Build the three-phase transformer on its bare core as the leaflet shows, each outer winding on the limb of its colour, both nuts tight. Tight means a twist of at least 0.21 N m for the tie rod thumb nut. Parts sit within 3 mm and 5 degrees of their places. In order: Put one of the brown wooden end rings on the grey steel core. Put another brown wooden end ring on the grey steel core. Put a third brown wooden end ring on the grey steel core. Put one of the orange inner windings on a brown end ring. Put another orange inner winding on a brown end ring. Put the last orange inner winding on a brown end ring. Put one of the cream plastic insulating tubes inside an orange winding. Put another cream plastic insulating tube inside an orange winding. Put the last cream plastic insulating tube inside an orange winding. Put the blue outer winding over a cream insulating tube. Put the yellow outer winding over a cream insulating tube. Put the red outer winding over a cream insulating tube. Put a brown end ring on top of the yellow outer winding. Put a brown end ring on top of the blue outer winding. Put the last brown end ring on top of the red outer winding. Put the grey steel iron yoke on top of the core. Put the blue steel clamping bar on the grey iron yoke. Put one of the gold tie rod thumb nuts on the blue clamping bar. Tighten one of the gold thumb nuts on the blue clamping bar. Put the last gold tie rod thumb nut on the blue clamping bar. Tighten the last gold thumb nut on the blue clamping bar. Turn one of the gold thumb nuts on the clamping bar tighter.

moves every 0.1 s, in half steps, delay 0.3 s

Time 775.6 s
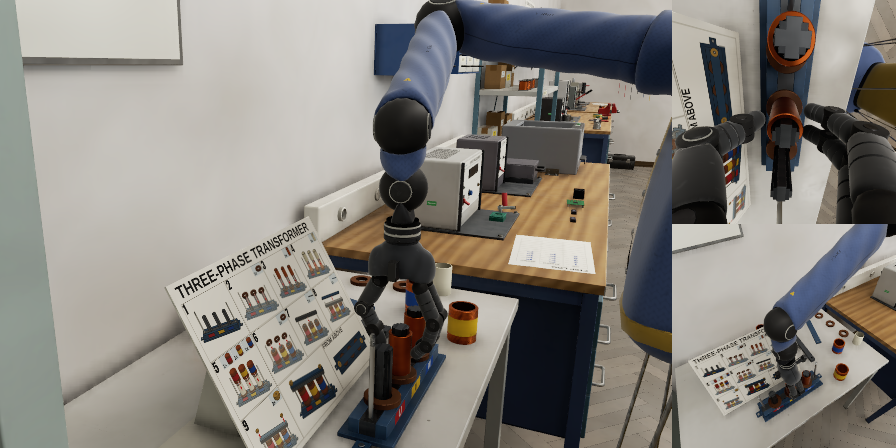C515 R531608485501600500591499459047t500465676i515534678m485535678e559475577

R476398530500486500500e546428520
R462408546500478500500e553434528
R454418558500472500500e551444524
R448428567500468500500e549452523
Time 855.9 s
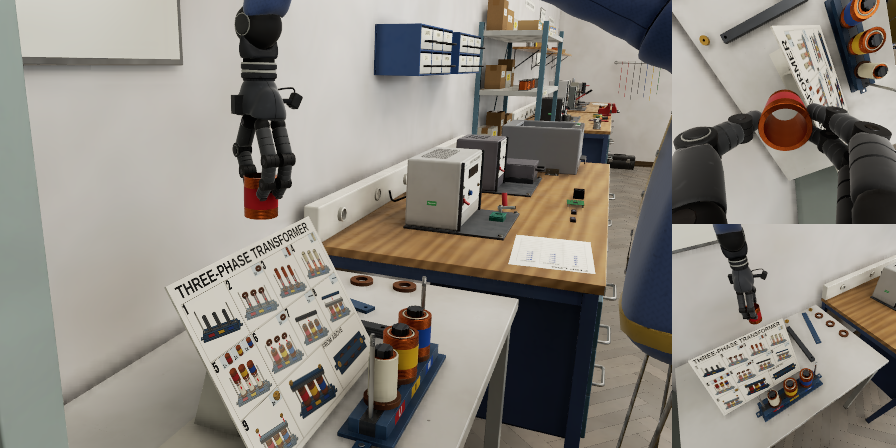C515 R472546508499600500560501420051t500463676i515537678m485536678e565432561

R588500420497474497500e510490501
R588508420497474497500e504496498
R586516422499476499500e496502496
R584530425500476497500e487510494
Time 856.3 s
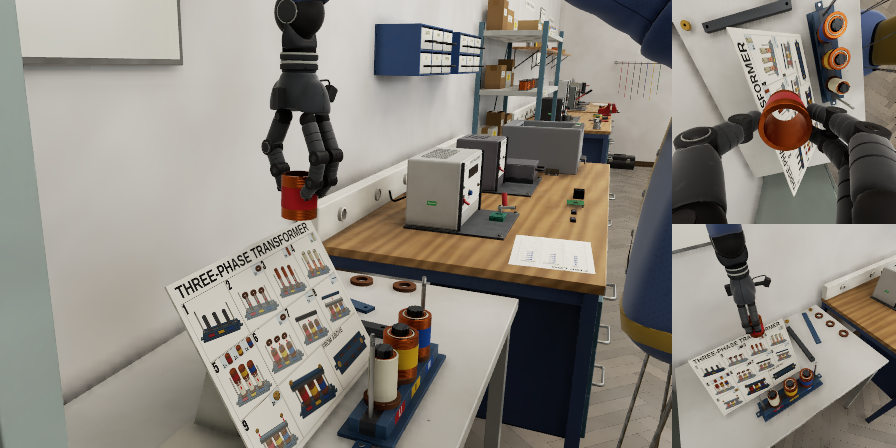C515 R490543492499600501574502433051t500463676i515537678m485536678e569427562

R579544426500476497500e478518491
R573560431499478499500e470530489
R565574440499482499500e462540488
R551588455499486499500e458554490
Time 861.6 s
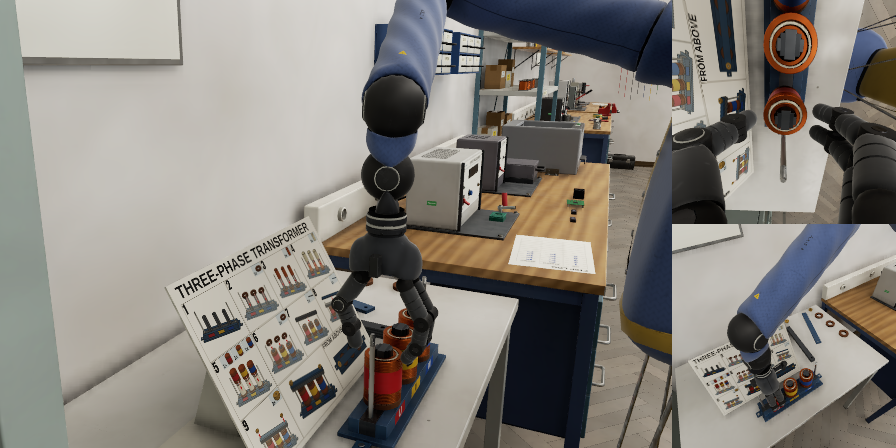C515 R522600465500600501591500459069t500454677i515545678m485545678e547459554

hold
R500498497
hold
Rt500497501i500502501m500502501
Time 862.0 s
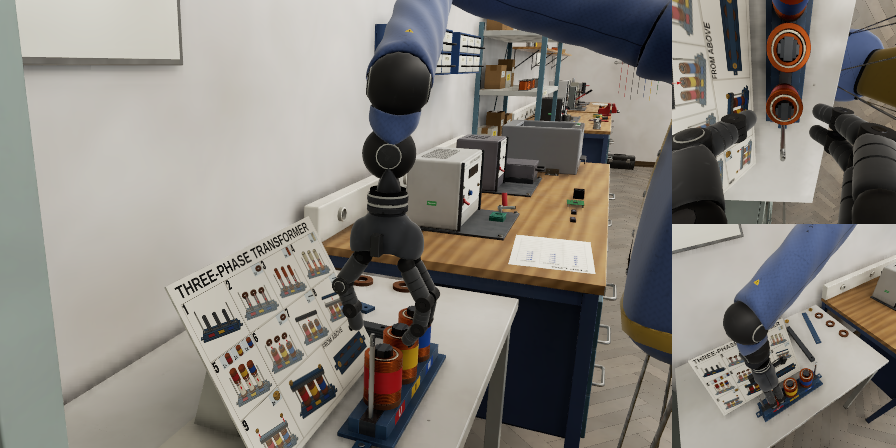C515 R522592465500600501591500459069t500454677i515545678m485545678e550453555

Rt500486504i500513503m500513503
Rt500475504i500526503m500523503
Rt500465500i500538499m500536499
Rt500471498i500528498m500533497
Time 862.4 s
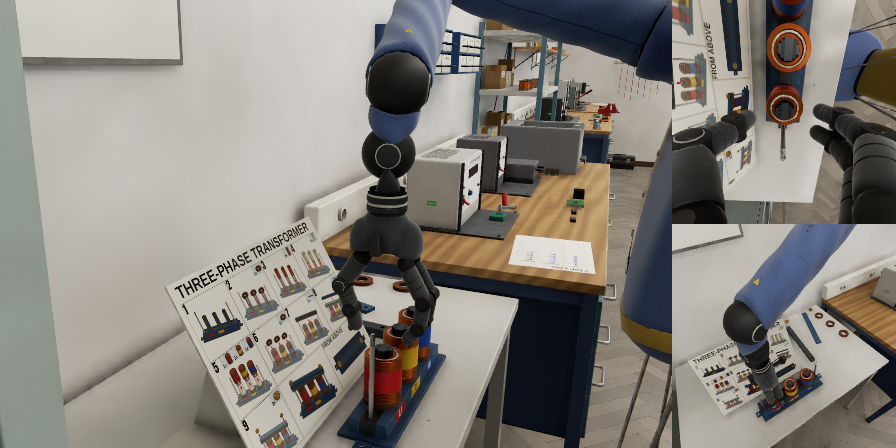C515 R522592465500600501591500459072t500452677i515547679m485547679e550453555

Rt500483497i500520497m500521497
Rt500489497i500509498m500509498
hold
Rt500497499
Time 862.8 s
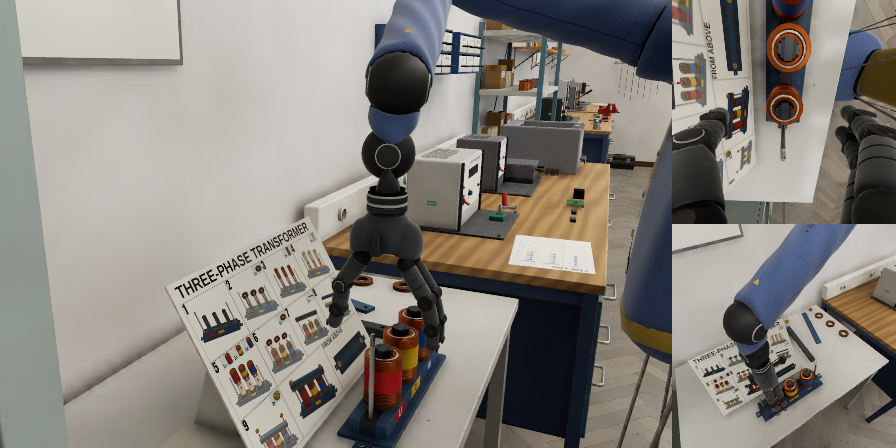C515 R522592465500600500591500459148t500414679i515584680m485586679e550453555

R501486499t500509500i500492500m500492500
R503460503t500513500i500488500m500488500
R507436519499502501500i500489499m500489499
R514422542500504500500t500508499i500490499m500490499e555446546
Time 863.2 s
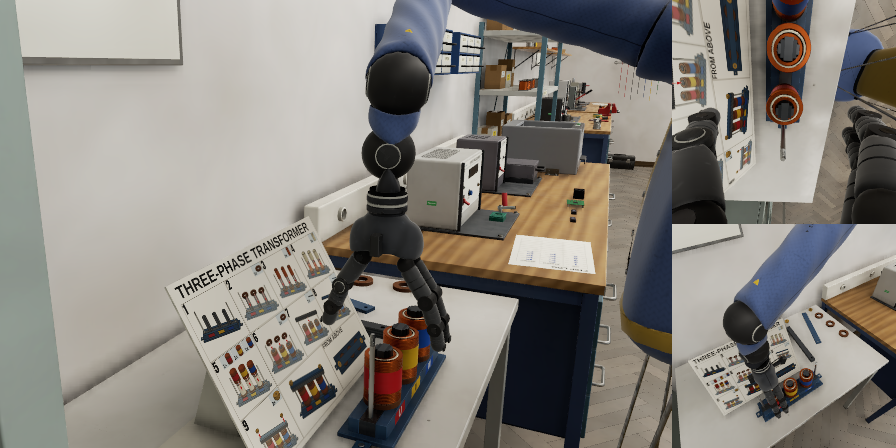C515 R522592465500600501591500459152t500408677i515590678m485590678e550453555

R516426566500506500500t500507500i500489500m500489500e569446561
R518442585500508500500t500507500i500488500m500488500e576460574
R516460603501510499500t500506500i500488500m500488500e580478582
R512476607501512499500t500507500i500488500m500489500e578490581
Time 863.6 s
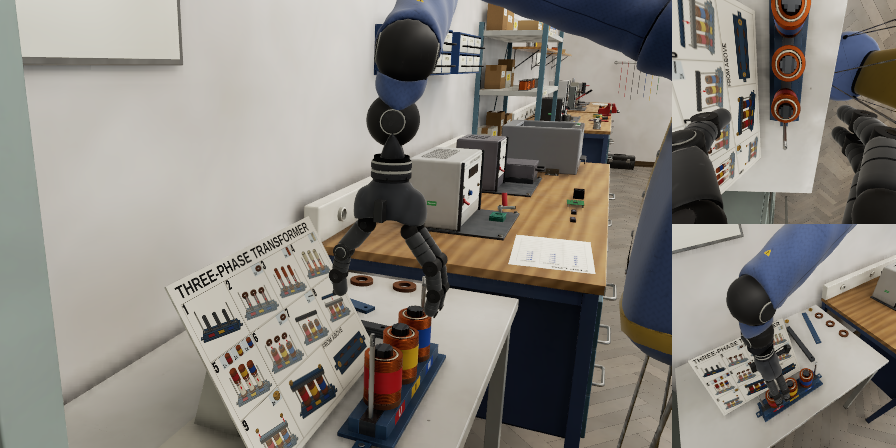C515 R524579472499600500590501457129t500422677i515574678m485574678e557445560

R506488607501512499500t500507500i500488500m500488500e575498575
R500498608501512499500t500508500i500488500m500488500e571506571
R496504609501512499500t500509500i500488499m500488500e567512566
R493508607500512500500t500509499i500488493m500488493e564512557
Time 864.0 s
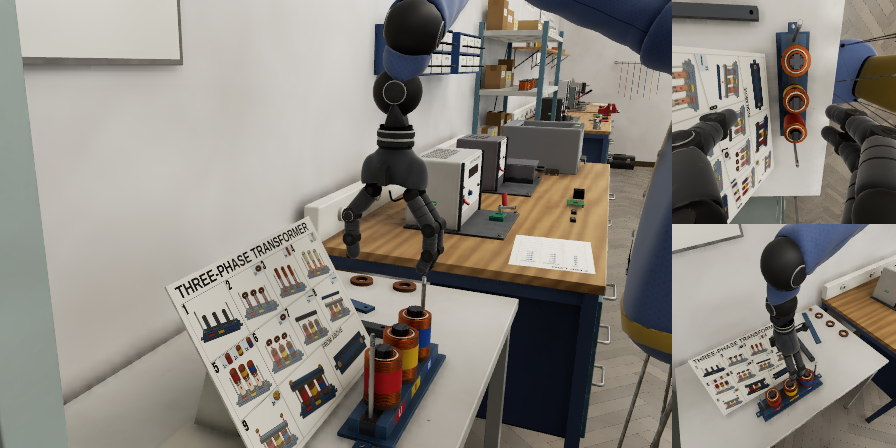C515 R527572493499600500587501451106t500431677i515560678m485560678e573439576

R488514607501512501500t500510500i500489489m500488489e558518552
R483518606503512500500t500510500i500494493m500494493e549524547
R480520606503512500500t500510499i500498495m500498495e543526541
R478522606503512500500t500511491e539526537
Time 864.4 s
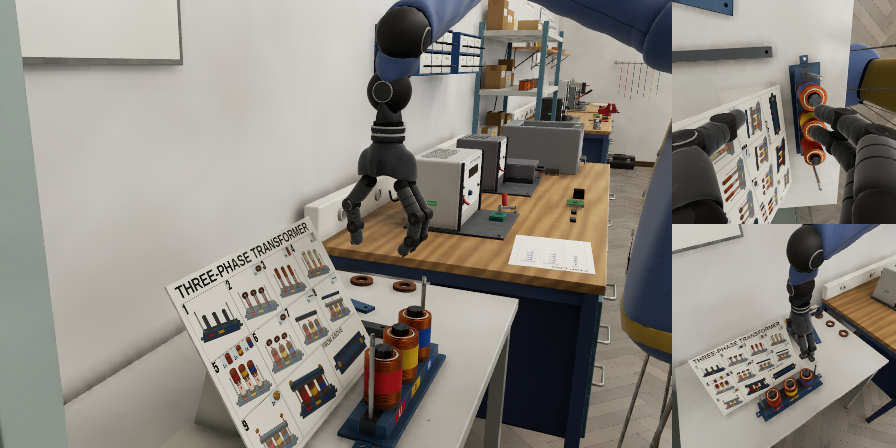C515 R525573517500600499582500443079t500442677i515543674m485543674e588440590

R475524603501512501500t500509494i500498499m500499499e533526532
R473528602501512501500t500509501i500493498m500493498
R472528601501510501500t500501498i500500499m500500499
R470530599503510500500t500503497i500499500m500499500
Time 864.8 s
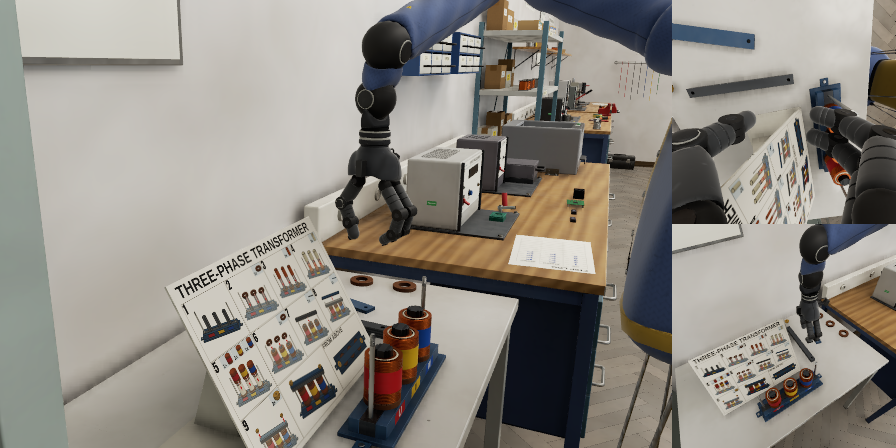C515 R521578540500600500577500437061t500456672i515539667m485539667e597445599

R467530600503512500500t500508494i500496499m500496499e507532517
R467534600501512501500t500500496i500502500m500501500e504530514
R469534598503510503500t500497497i500503501m500503500
R470534597503510503500
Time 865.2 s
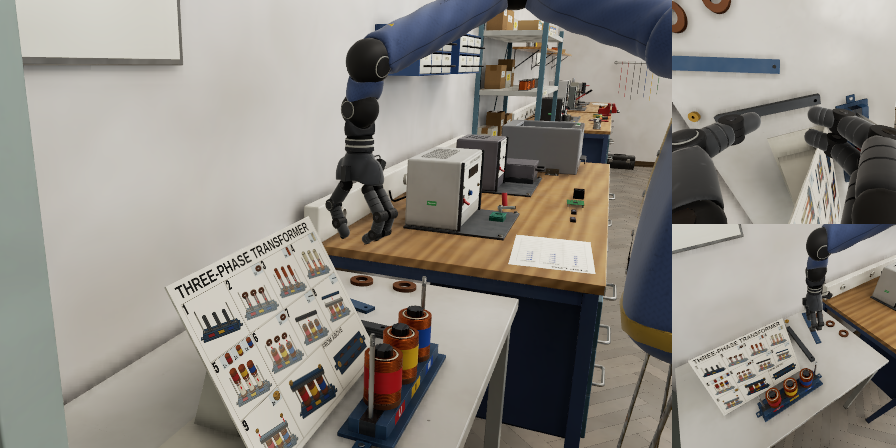C515 R514584561501600499572499431053t500461669i515537666m485537667e602451604

R468536595503512503500e497566519
R467538597501512501500i500501500e495568517
R470542597501510501500e485558508
R471542595504510501500
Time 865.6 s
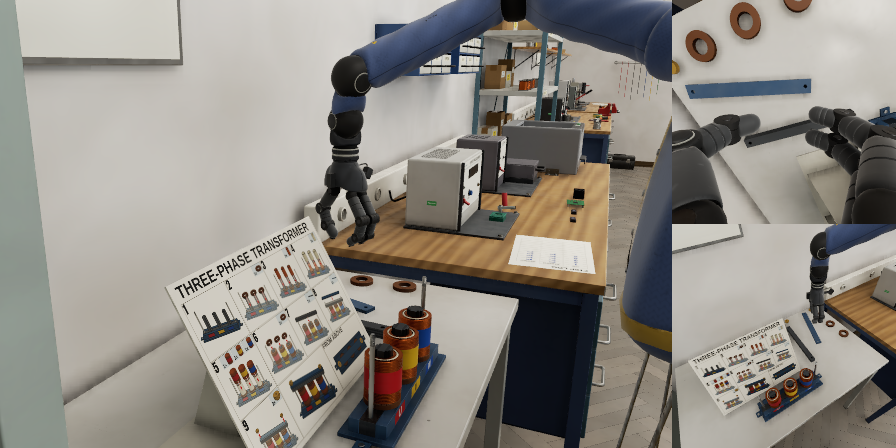C515 R507592582500600499566499425055t500460665i515538667m485538666e603457607

R471544595504512501500
R473544594503512503500e477564501
R475546593501510501500e483576504
R480550592501510501500
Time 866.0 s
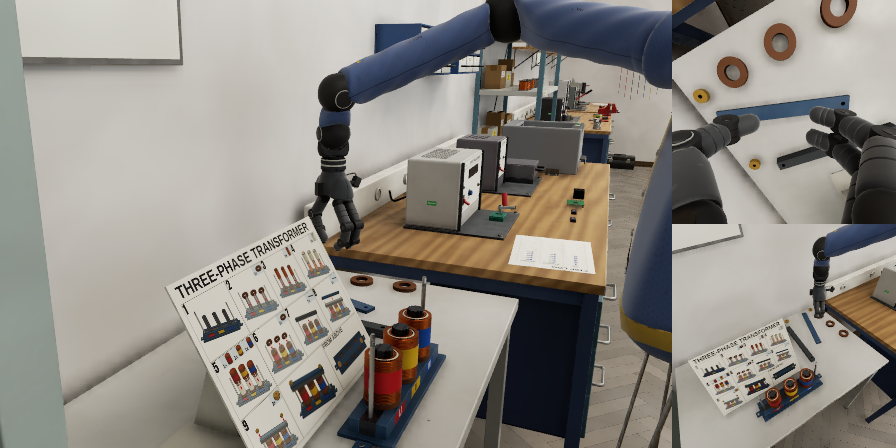C515 R502600601501600499561499421056t500460665i515539667m485539666e600468609

R484548577503508503500
R489542552503506503500
R494528527
R498510509
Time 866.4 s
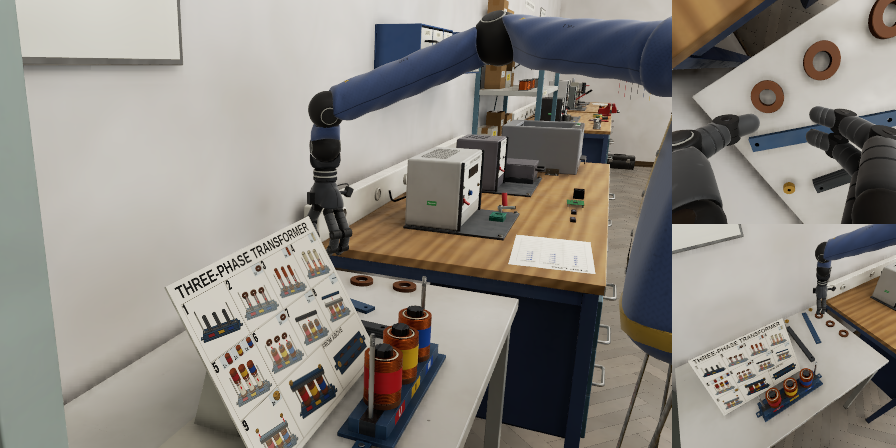C515 R496612623501600499554499416056t500460665i515539667m485539666e596481609

hold
hold
hold
hold
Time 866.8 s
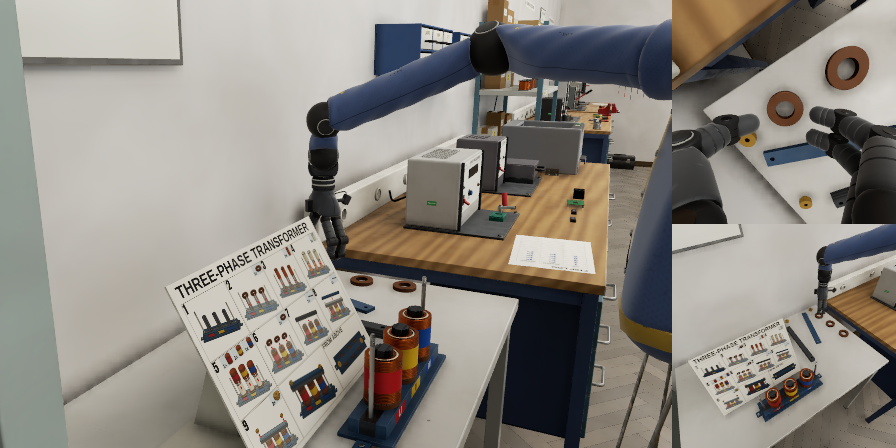C515 R495618629500600499552499415056t500460665i515539667m485539666e594486608

R500506494
R498518493
R498540493
R498556496
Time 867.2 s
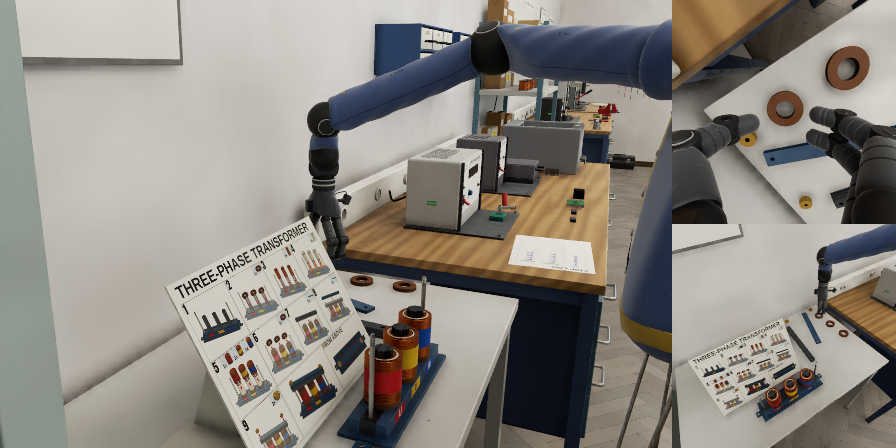C515 R495618629500600500552500415056t500460665i515539667m485539666e594486608

R501552496
R501534496
R500512497
hold
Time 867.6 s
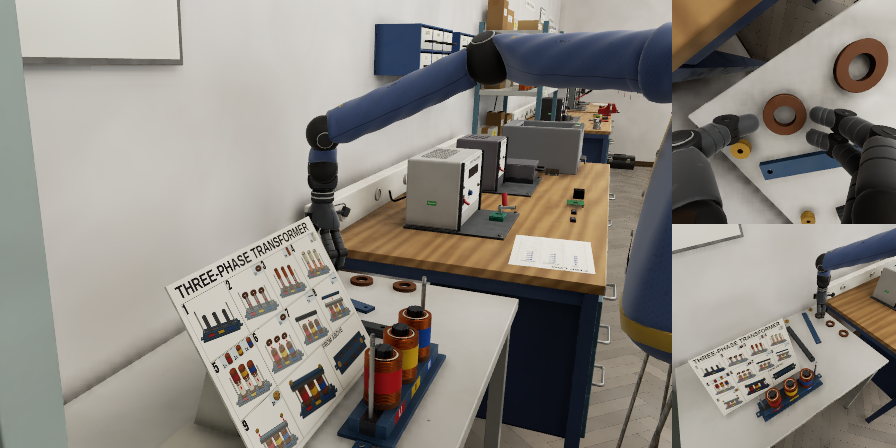C515 R494627628500600499552499415056t500460665i515539667m485539666e592492607

hold
Rt500502498i500496494m500496494
Rt500505493i500495493m500495493
Rt500505494i500496495
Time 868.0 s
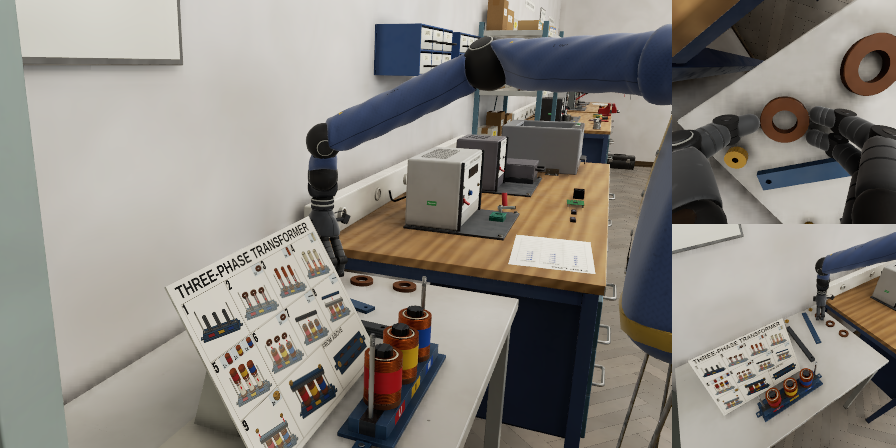C515 R494630628499600500552500415056t500460665i515539667m485539666e591495607

Ri500496498m500496498
Rt500498504i500500501m500500501
Rt500499505i500498500m500498500
Rt500501503
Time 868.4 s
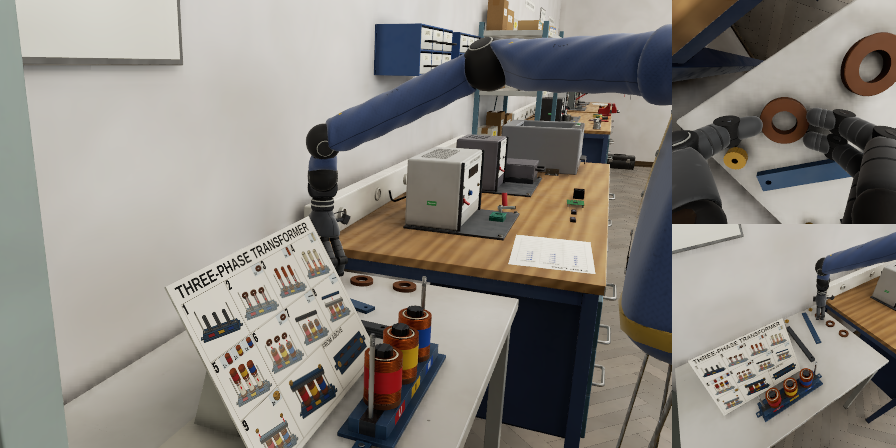C515 R494631628500600500552500415047t500464659i515534661m485534660e591495607

Rt500502501
Rt500504497i500497498m500497499
hold
Rt500504497i500496498m500496498
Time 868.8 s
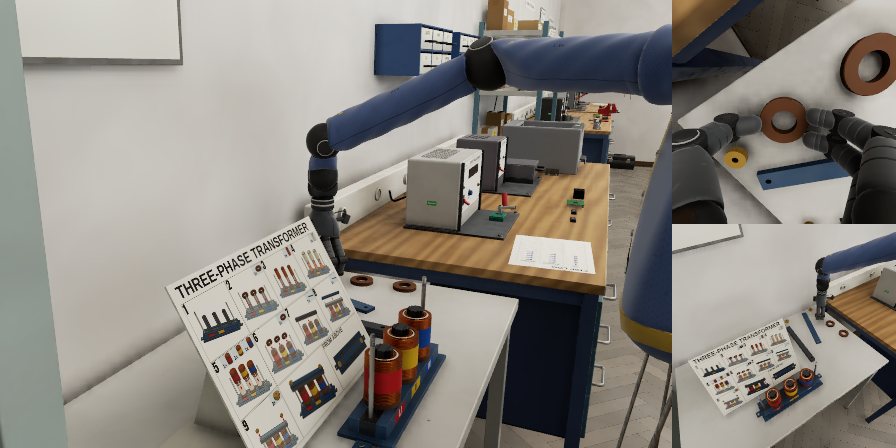C515 R494630628499600500552500415048t500463662i515534661m485534661e591495607

R503490497t500504498m500495498
R503480494501500499500t500505497i500495498
R503456484
R505436467500496500500e510458504
R514426440500494500500
R521430417499490499500
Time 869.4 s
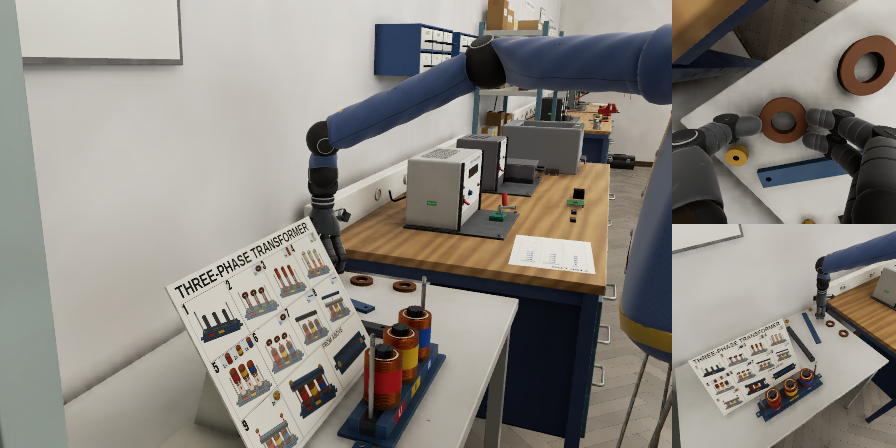C515 R494628628500600500552500415048t500463661i515533660m485533660e592494607

R523436405499488499500
R524442401499488499500
R524446395499488499500
R525450394499488499500
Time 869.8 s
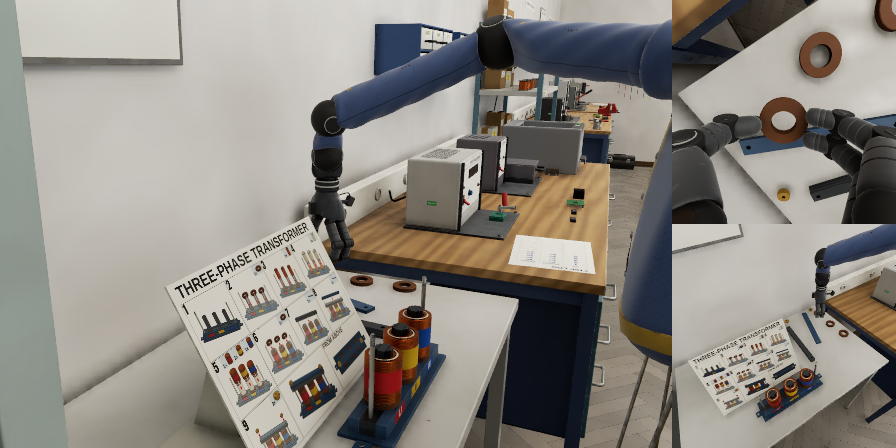C515 R497614615499600501557501418048t500463660i515533660m485533660e597483609

R524452392499488499500e503468497
R527454392497488497500e495470493
R527456392497488497500e495474493
R525460391499486499500e494480492
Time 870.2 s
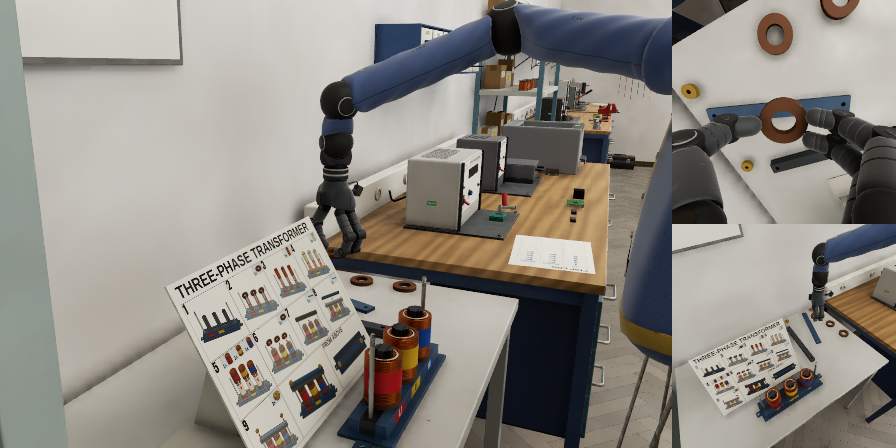C515 R503604594499600501564502423048t500463660i515533660m485533660e602475611

R524462390499486499500e488480489
R526462389499486499500e484480485
R526464389499488499500e479482484
R528466388499488499500e476484481
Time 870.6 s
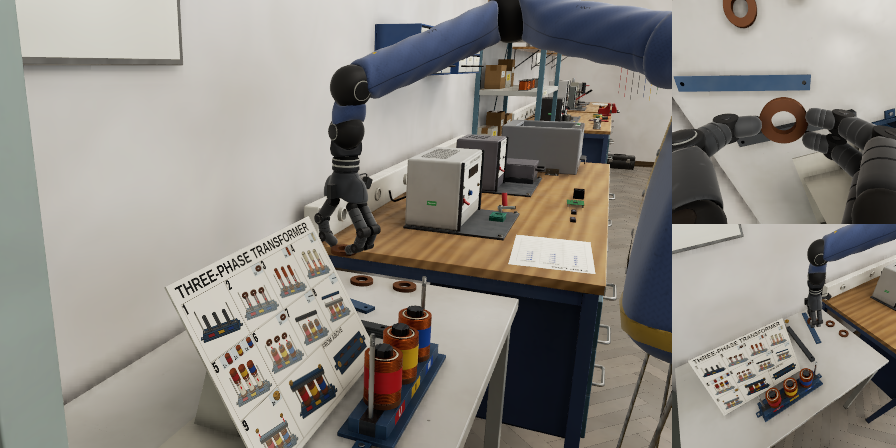C515 R508595573499600501571501429048t500463660i515533660m485533660e602468610

R526468387499486499500e470484479
R526472387499486499500e468486476
R526472387499486499500e462484471
R526478387497486497500e460490472
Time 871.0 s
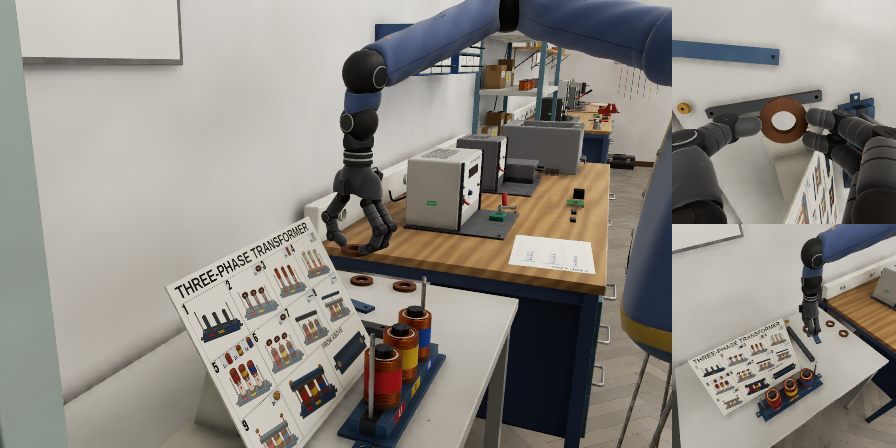C515 R514589551499600501577501436048t500463660i515533660m485533660e599462606

R526480384497486497500e454490467
R528484385499488499500
R528490385500486500500
R528496385499486499500
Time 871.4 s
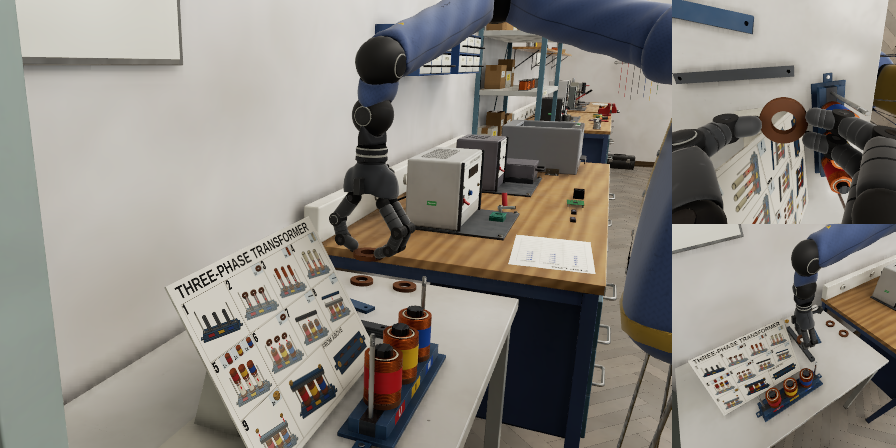C515 R520584527499600500583501444048t500463660i515533660m485533660e591458600

R529506386499486499500e439506451
R528520391499488499500e436512448
R524542401499488499500
R520560418499490499500t500506499m500494498
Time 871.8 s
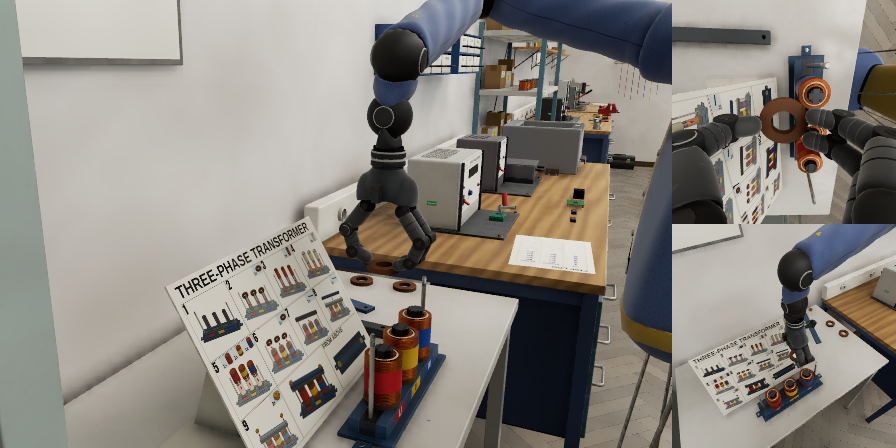C515 R526583504499600501588501452048t500463660i515533660m485533660e579457591

R513564450
R506554478
R504532496
hold
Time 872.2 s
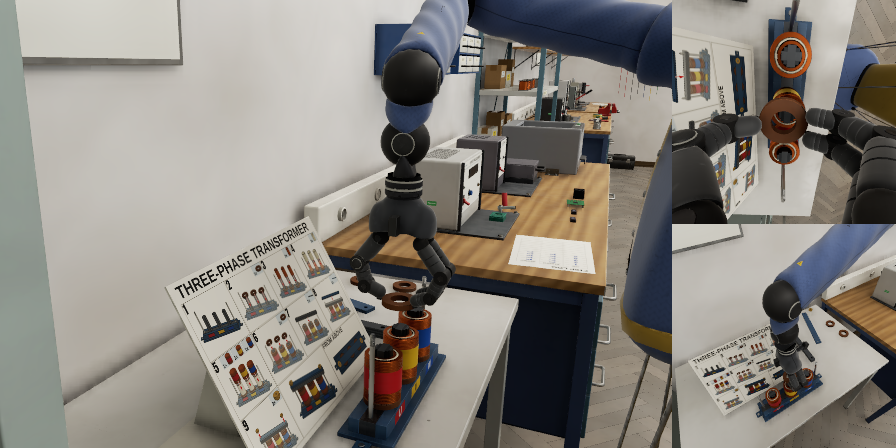C515 R531593486500600501591500459048t500463661i515533660m485533660e564462579

hold
hold
hold
hold
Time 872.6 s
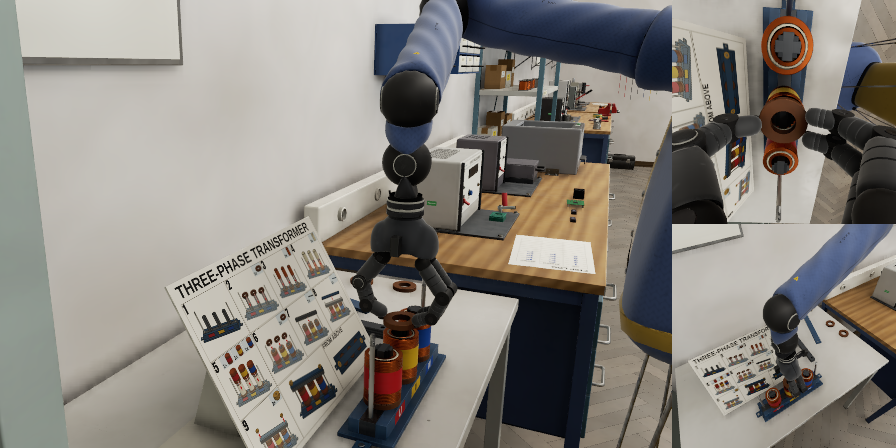C515 R531599485500600500591500459048t500463661i515533660m485533660e561468578

R500500497500500503500
R500502494502498507500
R501504493502498507500
R500504494502500504500
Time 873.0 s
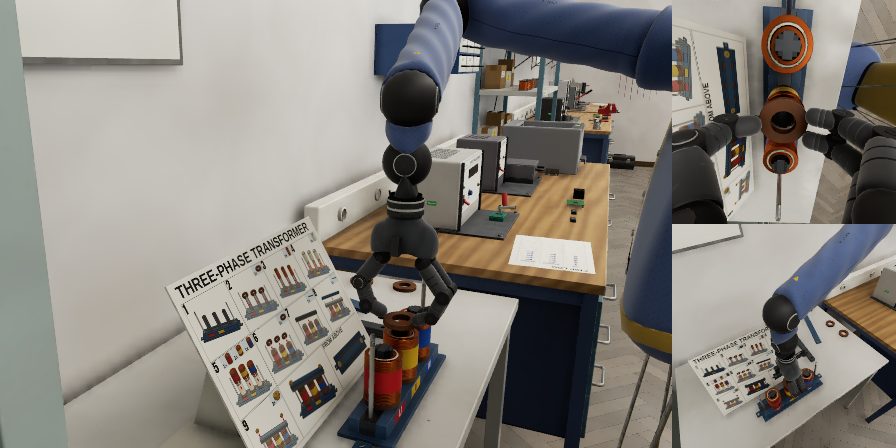C515 R531598485500600500591500459048t500463661i515533660m485533660e561468578

R500506497
R501508499
R501506499
hold
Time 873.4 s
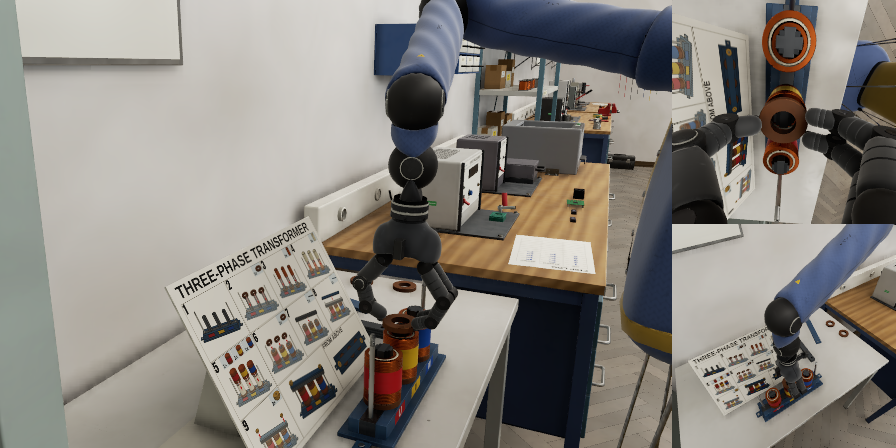C515 R531600484496600501591504460048t500463661i515533660m485533660e561469577

hold
hold
R501502496
R501508496
hold
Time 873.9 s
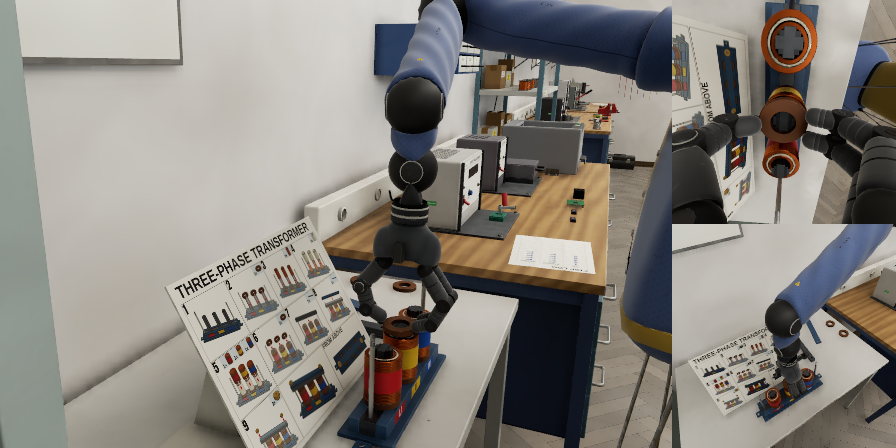C515 R531601484496600501591504460048t500463661i515533660m485533660e561470577

hold
hold
Rt500503499i500498500m500497499
Rt500500499i500500501m500499500
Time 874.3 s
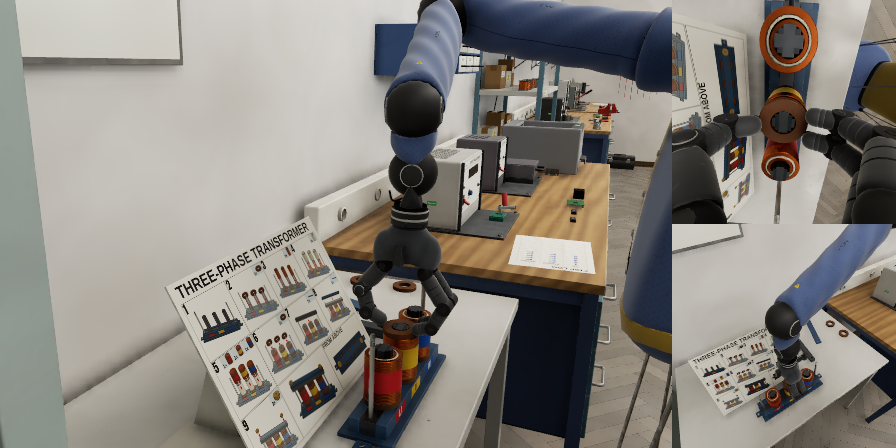C515 R531602484496600501591504460048t500463661i515533660m485533660e560471577

Rt500498502i500502500m500502500
Rt500497504i500503502m500503502
Rt500496506i500506506m500506507
Rt500499502
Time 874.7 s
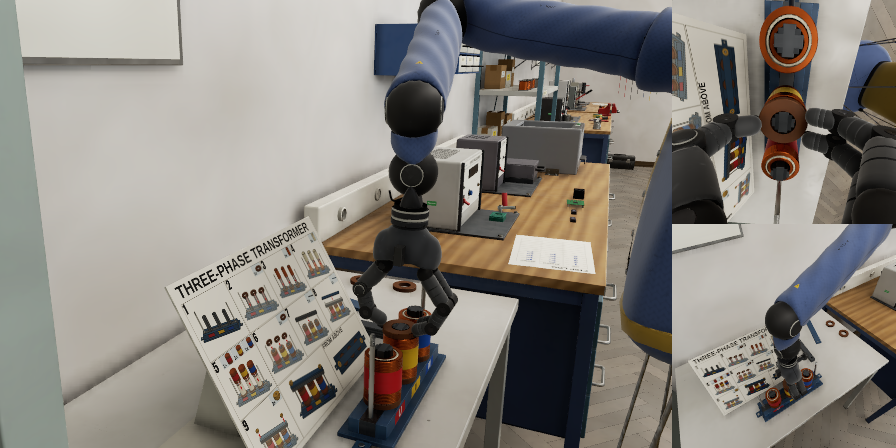C515 R531602484496600501591504460048t500462661i515533661m485533660e560471577

hold
hold
hold
hold
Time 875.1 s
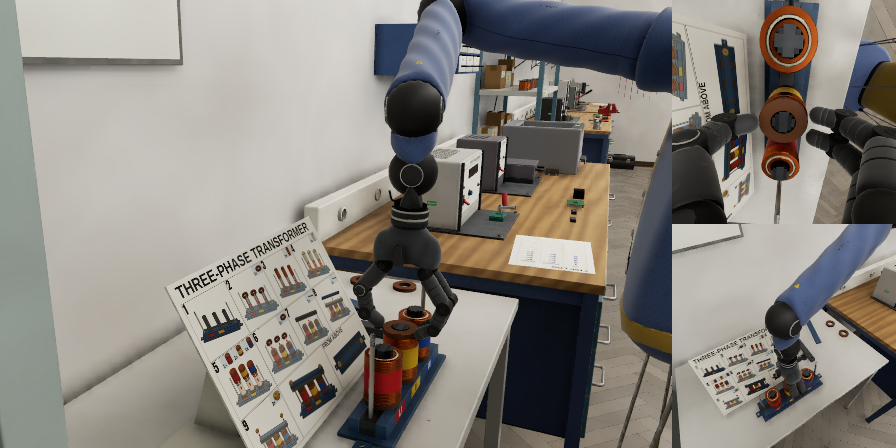C515 R531602484496600501591504460057t500459666i515539666m485539666e560471577

hold
hold
R500484497e506486503
R500460497e511468502
R502434504e525448511
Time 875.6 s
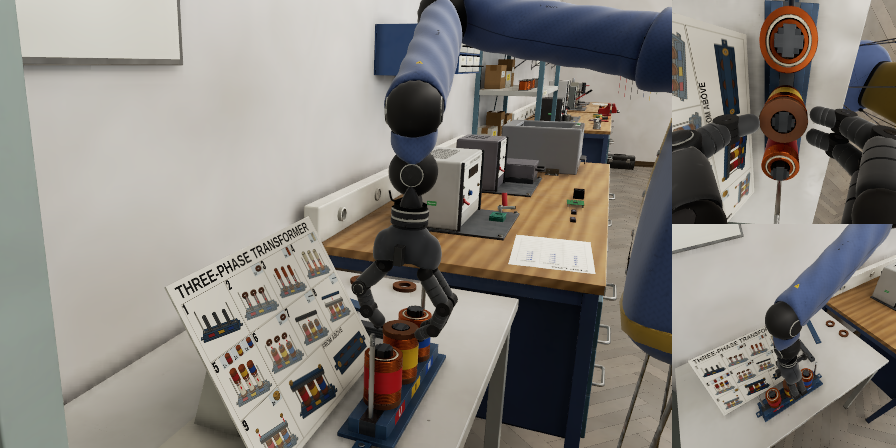C515 R531602484496600501591504460057t500460665i515539666m485539667e560471577

R504414517
R507412541500504500500
R511432572500506497500
R514458596500506497500
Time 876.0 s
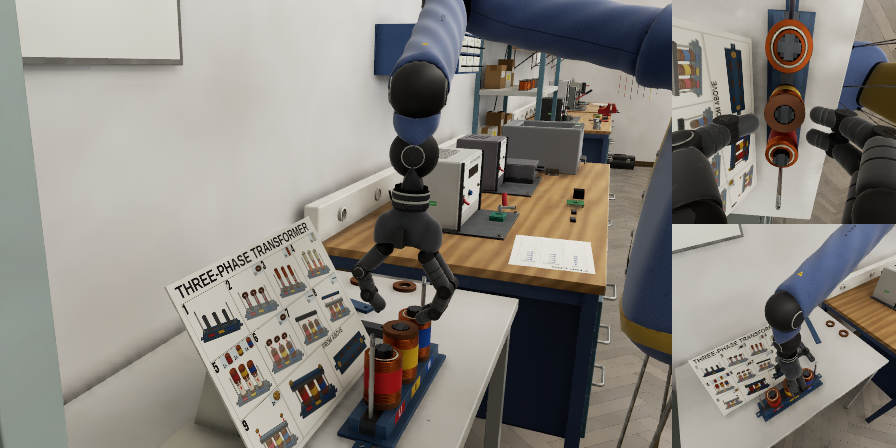C515 R531593485496600501591504460057t500460665i515539666m485539667e562465577

R514480604500506497500e592490574
R513494606501506499500e590498570
R513502606501506499500e589508566
R514510604501506499500e586518563
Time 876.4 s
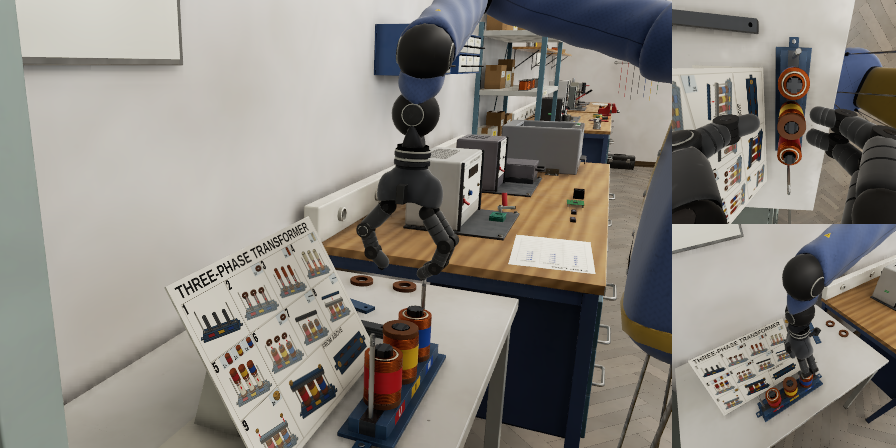C515 R533581501497600501590503457057t500460665i515539666m485539667e577455589

R514516604501508499500e584522559
R516522605501508499500e584522553
R516524605500506500500e582524546
R516526603501506501500
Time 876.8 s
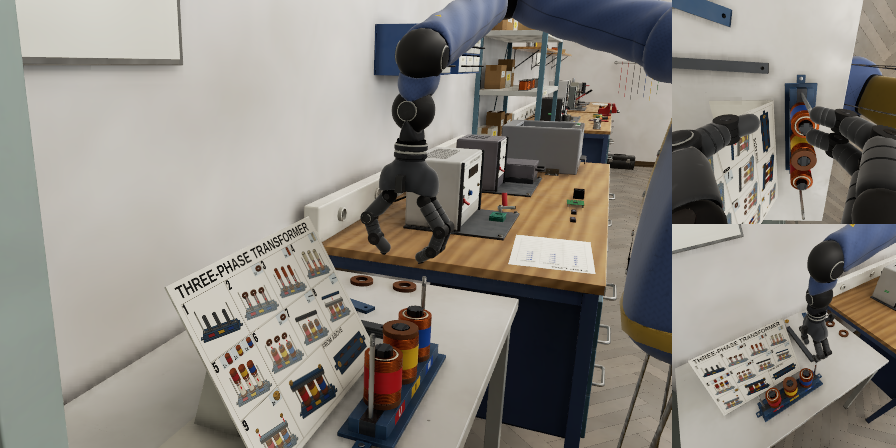C515 R536581521497600500588502453057t500460665i515539666m485539667e596456602

R514528601503506500500
R514532601501506499500
R513530603501506499500e565526529
R514534601503508500500e561524525
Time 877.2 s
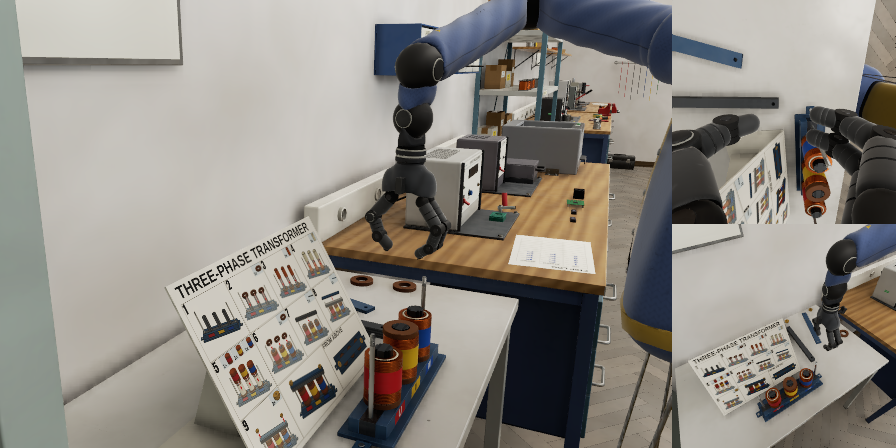C515 R539587546498600500586502448057t500460665i515539666m485539667e613461613

R514536598503508500500e559524524
R515538597503506500500
R514540598500506500500
R514542598500506500500
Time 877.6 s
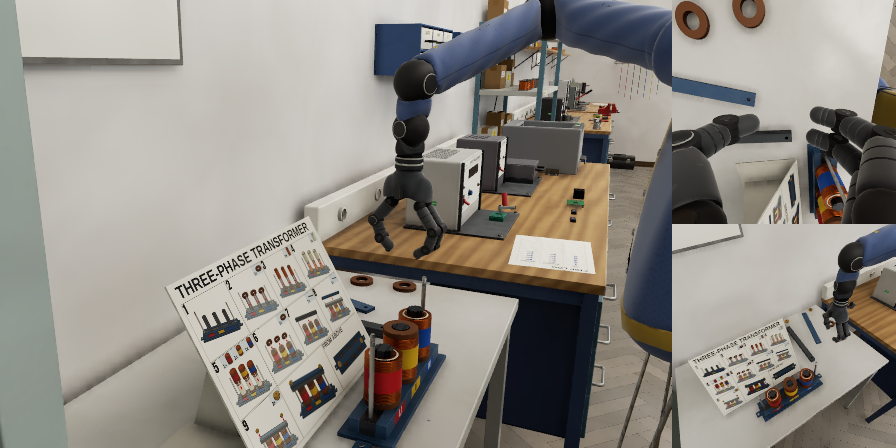C515 R541595568499600500583501444057t500460665i515539666m485539667e626466619

R514544598503506500500e536530514
R514546593503506500500e526526510
R514550590503506500500e522530509
R511548577e517532508
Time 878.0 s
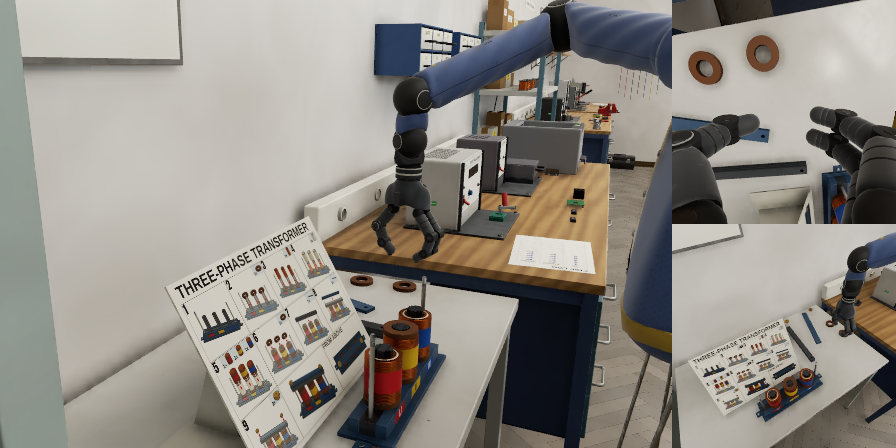C515 R544604590500600499581500441057t500460665i515539666m485539667e636473623

R507542552501504501500e509528505
R504528528
hold
R500500497
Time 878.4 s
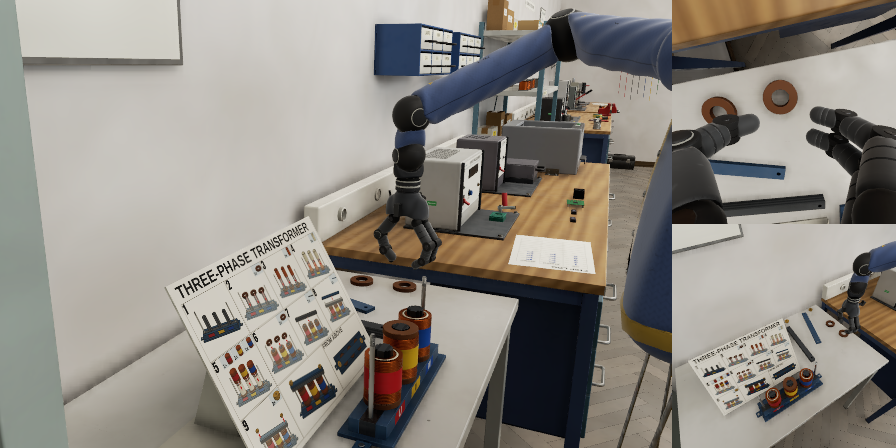C515 R546615607500600499579499438057t500460665i515539666m485539667e641478625

hold
hold
R501506496
R501518496
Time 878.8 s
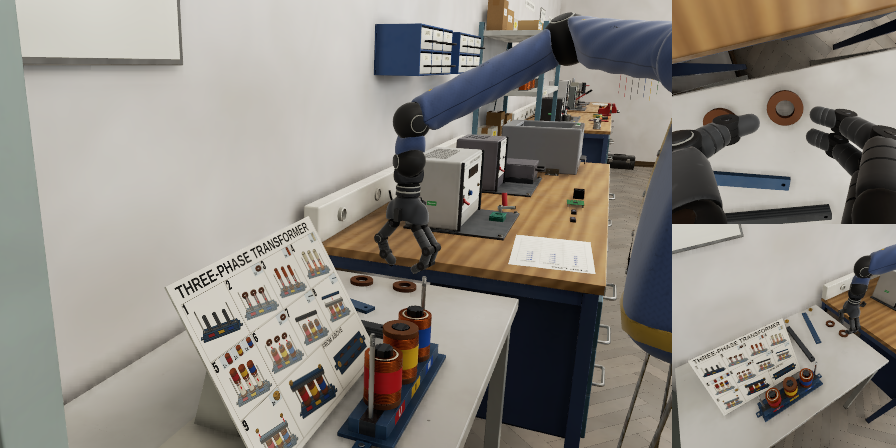C515 R547618610500600500578500437057t500460665i515539666m485539667e641480625

R501540496
R501556496
R500552497
R500534497
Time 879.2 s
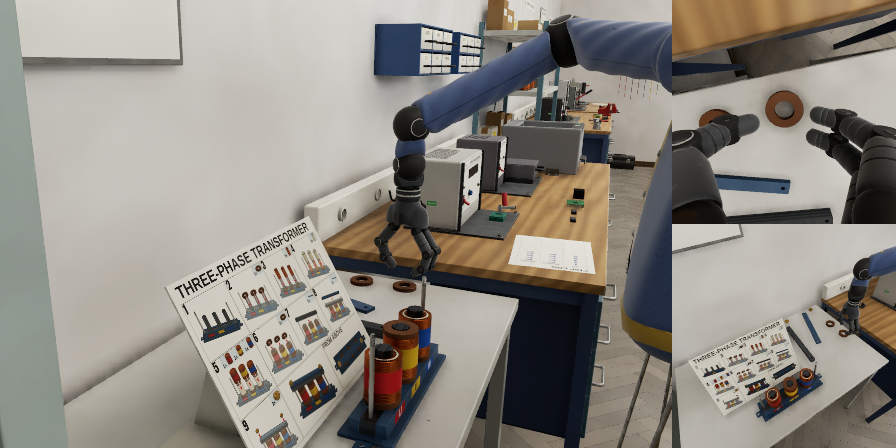C515 R547620610500600500578500437057t500460665i515539666m485539667e641481625

R503514497
R503502497
hold
hold
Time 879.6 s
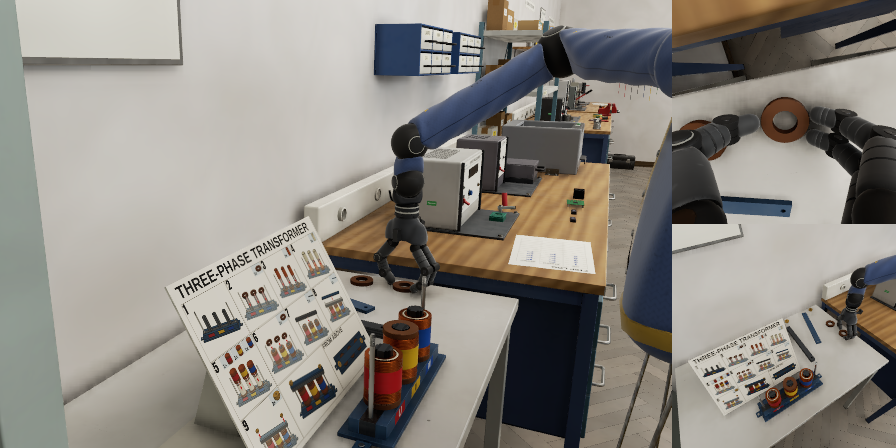C515 R546630610500600500578500437057t500460665i515539666m485539667e638487625

Rt500502498i500495494m500496494
Rt500506494m500495493
Rt500505494i500495495
Rt500502497i500496498m500496498
Rt500497504i500501500m500499500
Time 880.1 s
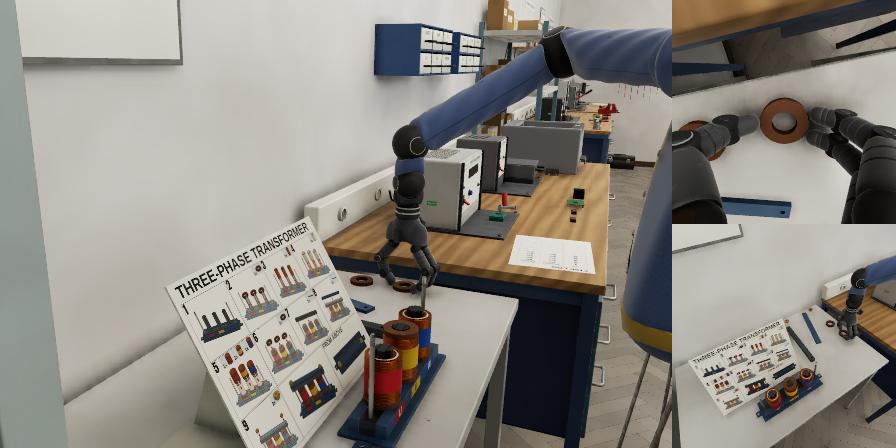C515 R547630609500600500578500437057t500460665i515539666m485539667e639488625

Rt500499505i500499500m500499500
Rt500502503i500499500m500498500
Rm500499500
Rt500504496i500497498m500496498
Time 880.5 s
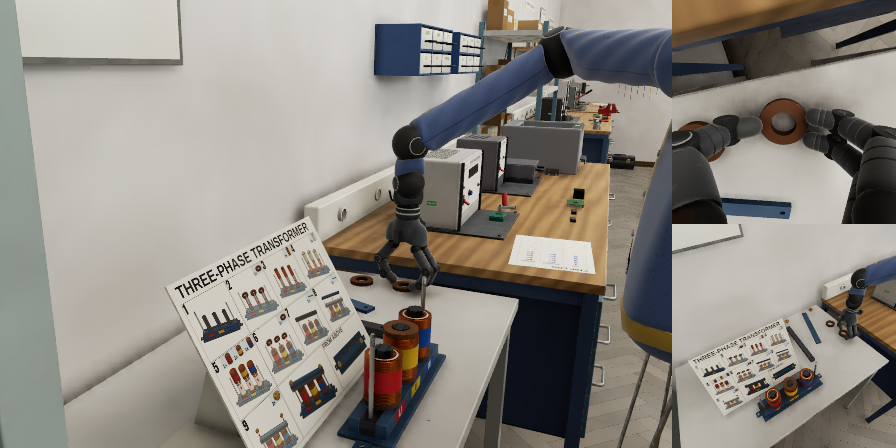C515 R547631610500600500578500437047t500464659i515533660m485534660e638488625

Rt500505496i500496498
R500496497m500495498
R500490497t500505498i500495499
R500478494t500506498m500494499e499488499
